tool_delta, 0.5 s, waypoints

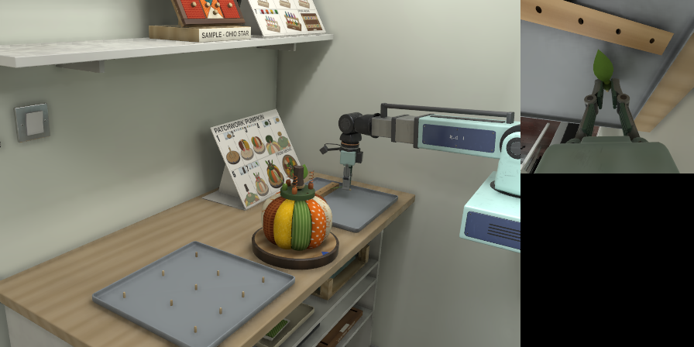R 326 609 1717, 0 100 0, 33 0 94, 13. Base. Camera 661, 1 32 95, 100 -2 0

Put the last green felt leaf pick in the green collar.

R510464496500500605487 B500500500
